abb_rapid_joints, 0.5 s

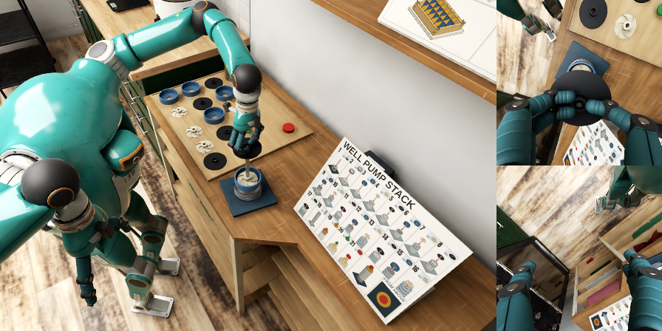R joints -12 104 60 126 -57 108 139, 254 -360 1135, 0 -1 -100, 0 100 -1, 126, tips 0 -75 146, 12 74 147, -12 74 147. L joints 114 49 -87 92 -70 81 120, 480 69 1028, 0 -4 -100, 58 81 -4, 13, tips 0 17 129, 12 -13 131, -12 -12 131. Torso joints 468. Base. Camera 558 -613 1730, -7 66 -75, 99 10 -1
T_ROB_R: MoveAbsJ [-12.0,104.3,59.6,126.0,-56.5,108.4,138.5], vmax, fine, tool0;
T_ROB_R: g_MoveTo 126.1;
T_ROB_R: Set_thumb [0.0,-74.9,145.6];
T_ROB_R: Set_index [11.5,73.6,146.7];
T_ROB_R: Set_middle [-11.5,73.6,146.7];
T_ROB_L: MoveAbsJ [114.2,49.0,-87.3,92.4,-70.5,81.4,119.5], vmax, fine, tool0;
T_ROB_L: g_MoveTo 12.7;
T_ROB_L: Set_thumb [0.0,17.3,129.3];
T_ROB_L: Set_index [11.5,-13.0,131.1];
T_ROB_L: Set_middle [-11.5,-12.0,131.0];
Set_torso [468.4];
Set_base [0.0,0.0,0.0];

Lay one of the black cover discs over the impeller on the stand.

T_ROB_L: MoveAbsJ [110.1,53.6,-88.3,102.9,-80.3,69.6,125.4], vmax, fine, tool0;
T_ROB_L: g_MoveTo 0.0;
T_ROB_L: Set_thumb [0.0,14.1,128.1];
T_ROB_L: Set_index [11.5,-10.1,129.5];
T_ROB_L: Set_middle [-11.5,-8.2,129.0];
Set_base [-0.1,0.1,0.0];
